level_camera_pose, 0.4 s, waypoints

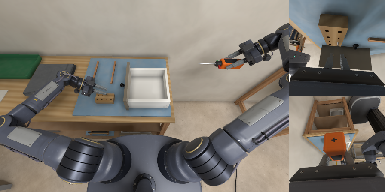R 428 466 464, -69 72 0, -1 0 -100, 42. L -250 653 411, 82 57 -1, 1 0 100, 21. Base. Head 0 60. Camera 746, 0 87 50, 100 0 0
R607616366431572500499500400042 L438663353582557499501500600021 B500500500 E500500

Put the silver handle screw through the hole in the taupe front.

R607616366431572500499500400032 L438672353582558499501500600021
